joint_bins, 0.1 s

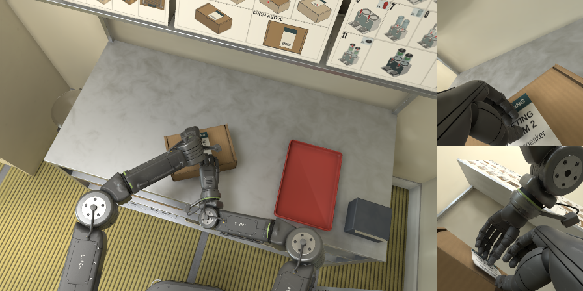R joints 87 26 -115 105 -20 -71 119, 617 -6 818, 78 21 -58, 58 10 81, 18, tips 12 23 105, 18 54 105, 4 54 105, -10 55 102, -23 56 92. L joints 93 9 -97 61 60 -69 83, 688 22 810, 6 -13 -99, -94 -35 -1, 10, tips 13 -28 105, 18 -51 105, 4 -50 105, -10 -51 102, -23 -53 92. Torso joints 532. Base. Camera 256 -84 1829, 39 3 -92, 13 -99 2

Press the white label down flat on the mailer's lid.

134 138 123 135 121 139 131 60 128 129 127 128 128 128 128 128 128 128 128 128 128 128 128 128 128 128 128 128 128 128 53 128 128 128 128 128 128 128 128 128 128 128 128 128 128 128 128 128 128 128
